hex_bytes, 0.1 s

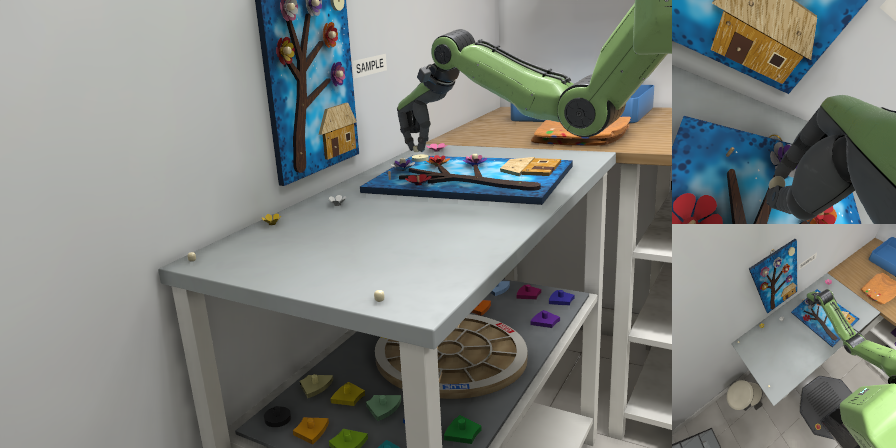R 144 294 1356, 0 100 0, -61 0 80, 3, tips 15 33 124, 16 58 126, 6 44 71, -10 41 62. Base. Camera 379, -3 32 95, 100 10 0

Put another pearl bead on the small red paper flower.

800800800800800800FFF8008008008008008008008008008008008008008007A5
